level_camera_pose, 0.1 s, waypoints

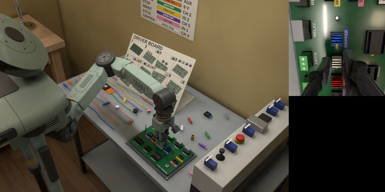R 76 945 838, 1 100 0, -75 0 -66, 22. Base. Camera 995, 0 63 77, 100 0 0
R519736460501600500425500434022 B500500500

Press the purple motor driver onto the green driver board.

R516726464500600500425500434037
